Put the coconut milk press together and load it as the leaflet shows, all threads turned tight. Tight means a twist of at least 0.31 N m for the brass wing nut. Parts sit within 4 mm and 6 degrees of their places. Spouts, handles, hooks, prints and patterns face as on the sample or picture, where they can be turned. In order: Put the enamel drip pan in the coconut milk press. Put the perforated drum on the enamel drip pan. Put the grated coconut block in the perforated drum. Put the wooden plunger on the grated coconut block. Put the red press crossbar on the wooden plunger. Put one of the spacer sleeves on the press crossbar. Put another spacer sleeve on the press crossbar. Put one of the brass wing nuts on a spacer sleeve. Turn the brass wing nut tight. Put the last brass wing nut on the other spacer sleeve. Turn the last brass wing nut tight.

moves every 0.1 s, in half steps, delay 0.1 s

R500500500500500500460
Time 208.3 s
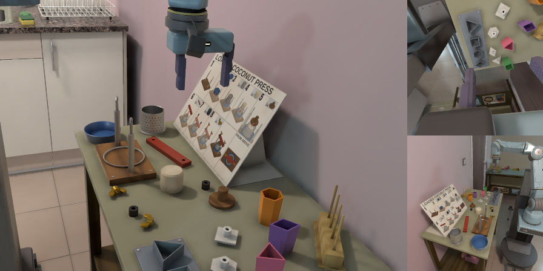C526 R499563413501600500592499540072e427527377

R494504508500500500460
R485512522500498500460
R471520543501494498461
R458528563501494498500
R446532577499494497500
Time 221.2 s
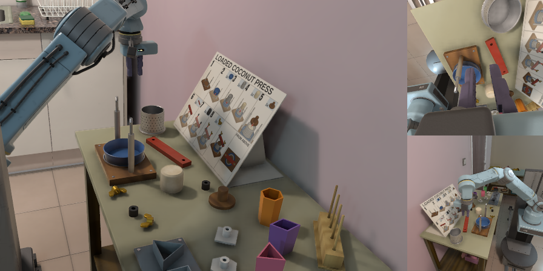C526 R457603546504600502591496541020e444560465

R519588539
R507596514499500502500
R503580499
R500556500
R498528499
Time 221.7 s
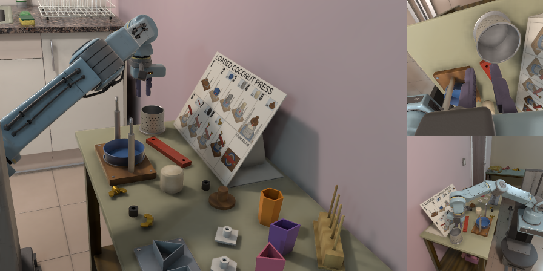C526 R462624555501600500591499540020e448577474

hold
R500500500
hold
R500502500
R499514502
R499530504501500503500
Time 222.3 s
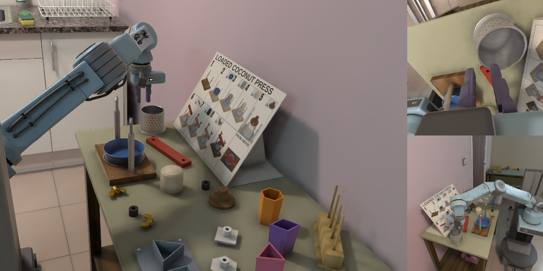C526 R461628554501600501592499540020e449578474

R499538504
R502540504
R503538502
R504534501
R503520499
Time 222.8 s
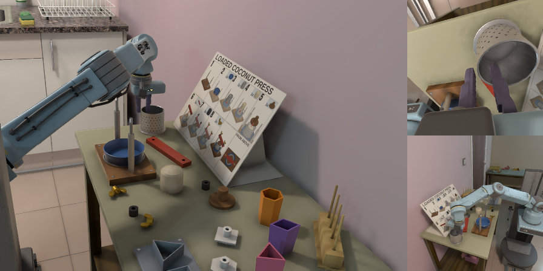C526 R462638556500600501592500540020e452583475

R502510501500500500480
hold
R502502501
hold
hold
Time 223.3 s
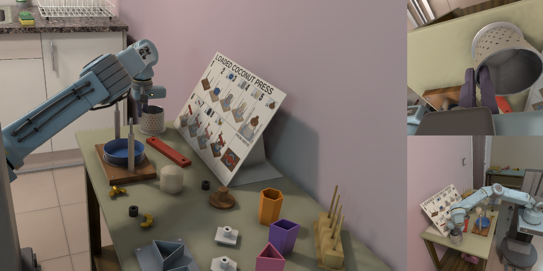C526 R462641556500600501592500540003e452585475

hold
hold
R499482497
R500462493
R495436475503502499500
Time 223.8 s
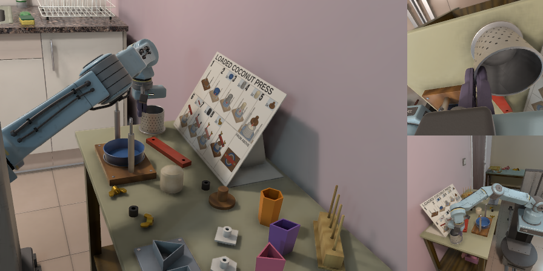C526 R462640556500600501592500540003e452584475

R490420457501504498500
R487410443500506500500
R484408441500506500500
R488408439500506500500
R486406438500508500500
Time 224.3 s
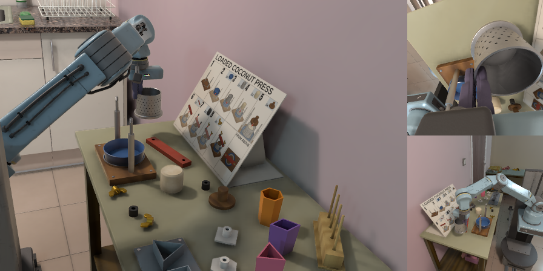C526 R460619544500600501593499536003e454567462

R485410437499508502500
R484412434499506502500
R484418427500506500500
R481428417500508500500
R479450409500508500500
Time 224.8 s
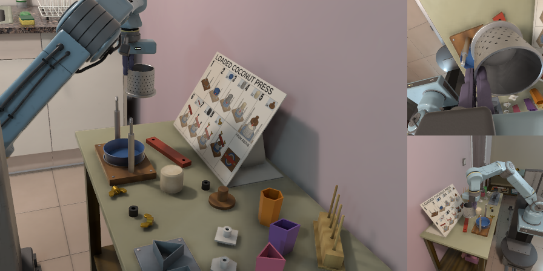C526 R455595525500600501596500530003e451549444

R477476405500508500500
R480522414500508500500
R483564433500508500500
R491592460501508503500
R495602479502508501500e526518493
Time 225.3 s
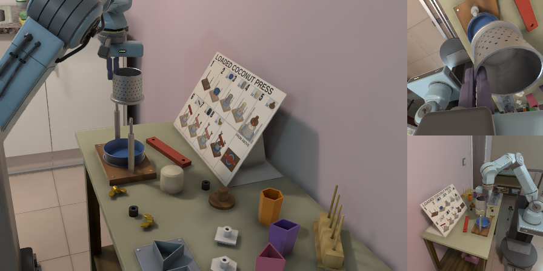C526 R449596502500600501598500522003e449538421

R497604493500506500500
R496594499500504500500
R499576502500504500500
R500550500
R498522499
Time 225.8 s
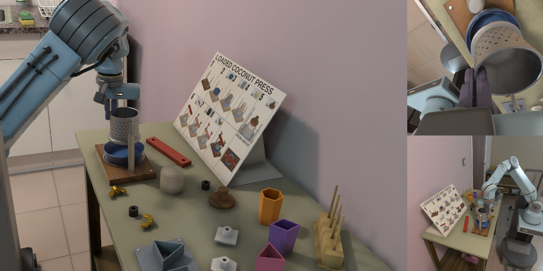C526 R449622500499600501599501516003e457545423

hold
hold
hold
hold
R500514500
R498528499499500497500
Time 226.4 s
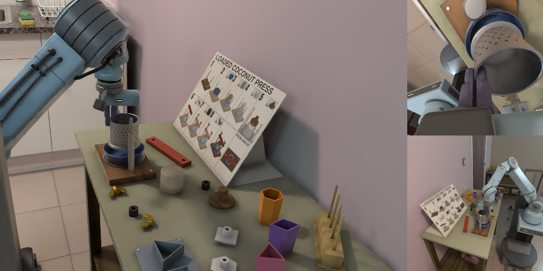C526 R448625500499600501599501516003e458546424

R498528499
R498522499
R500526500
R498530499
R498522499
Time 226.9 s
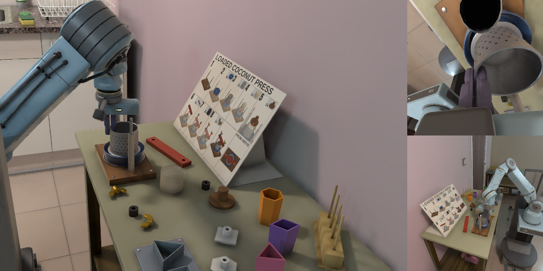C526 R448633499500600501599500516003e460549426

R500510500500500500510
R500502500500502500509
hold
R500500500
hold
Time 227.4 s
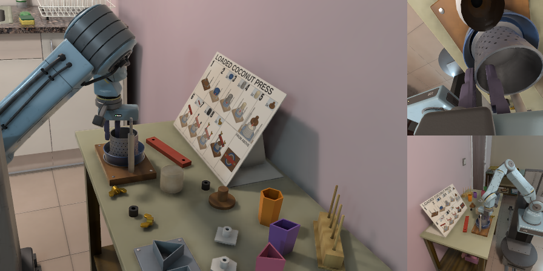C526 R448636499500600501599500515015e461550427

hold
R497484501
R494462498
R495434497
R502414497500500500540
R517404490500500500540
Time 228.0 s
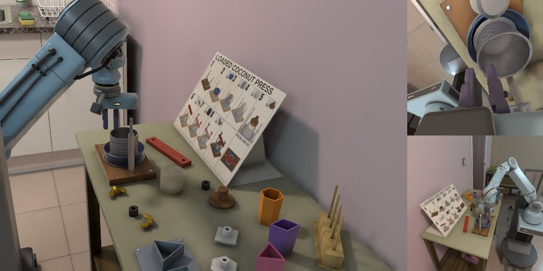C526 R447625499500600501599500515015e458546424

R532406478500500500540
R553422461500500500540
R571446449500500500537
R584470443
R588490441
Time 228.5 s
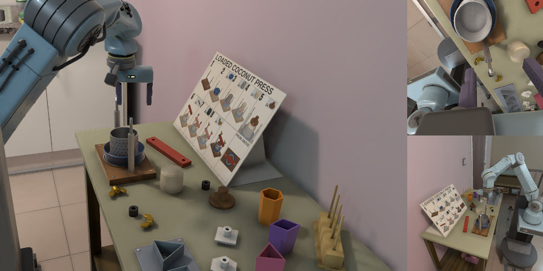C526 R460605490500600501599499515070e451538411

R586514440
R582532442498500499500
R567556454
R551578464
R531592480
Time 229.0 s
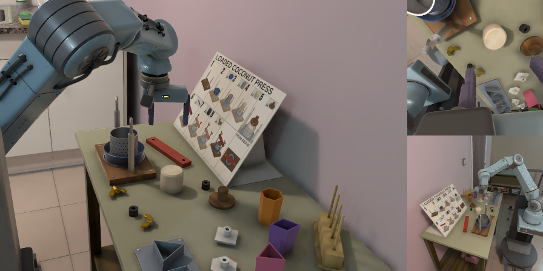C526 R482613475500600501599499515072e457542400

R514592490
R504572498
R500548500
R497522501
hold
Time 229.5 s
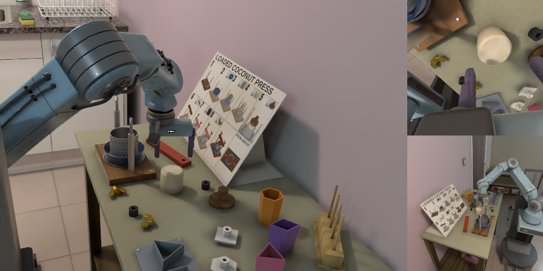C526 R485632472500600500599500515072e466551399

R500500500
hold
R500502500
R501512498
R501524498
R502534501
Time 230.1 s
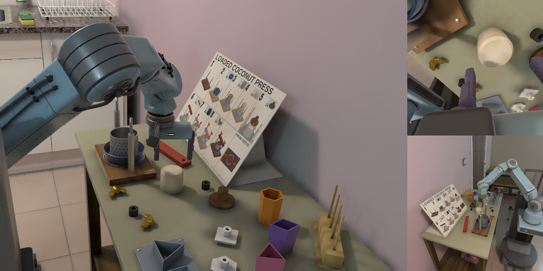C526 R485635472501600500599499515072e467552399

R502540501
R503536502
R503526502
R503516499
R503508499500500500485
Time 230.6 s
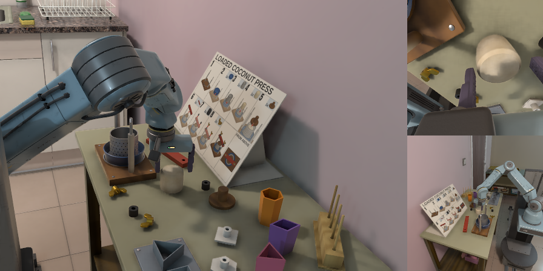C526 R486643473501600500599499515072e471556401

R503502499
hold
hold
R502500501500500500497
hold
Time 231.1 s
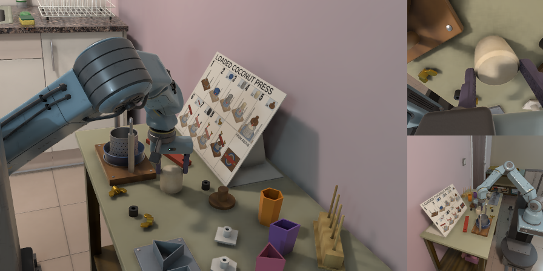C526 R486644473501600500599499515058e472557401

hold
hold
hold
R498482499
R497462501
R491436506
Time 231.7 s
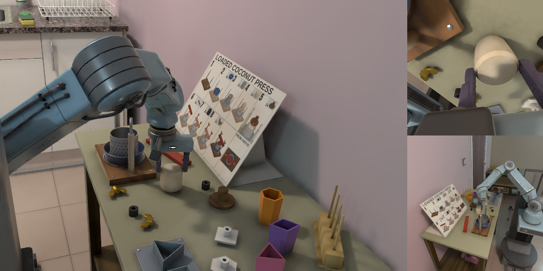C526 R486641473500600500599499515057e471556401

R487416513
R483402515
R480400515
R477400516
R475400519
